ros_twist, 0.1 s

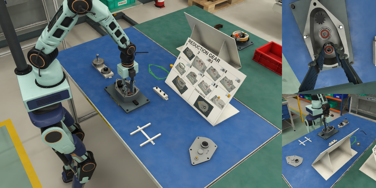R 406 -111 61, -1 1 -100, 99 16 -1, 31. Base. Camera -28 -1157 1057, 32 67 -67, 90 -45 -1

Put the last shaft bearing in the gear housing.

twist: {linear: {x: 0.001, y: 0.002, z: -0.009}, angular: {x: 0.00, y: 0.00, z: 0.00}}
gripper: {position: 0.025}
cmd_vel: {linear: {x: 0.000, y: 0.000}, angular: {z: 0.00}}
